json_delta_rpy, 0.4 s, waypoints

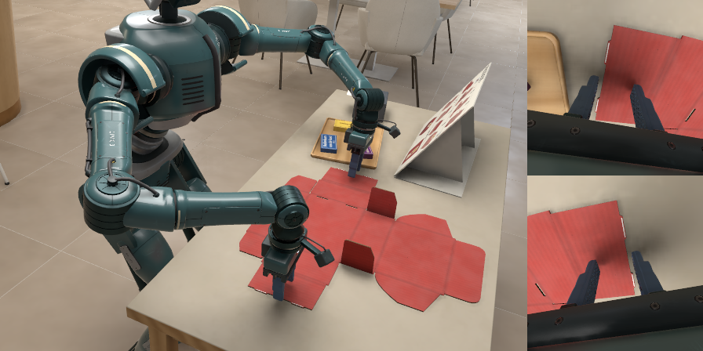R 471 -270 26, 0 11 -99, 2 -99 -11, 44. L 466 259 25, 0 -11 -99, 0 -99 11, 44. Base. Camera 709 -992 746, -33 79 -52, 90 42 7

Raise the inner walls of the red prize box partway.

{"right": {"position": {"x": -1.0, "y": 8.2, "z": -12.2}, "rotation": {"roll": -0.1, "pitch": 0.0, "yaw": -0.1}}, "left": {"position": {"x": -0.2, "y": -8.3, "z": -11.6}, "rotation": {"roll": 0.1, "pitch": 0.0, "yaw": 0.0}}, "base": {"forward": -0.1, "left": 0.1, "turn_left": 0.0}}
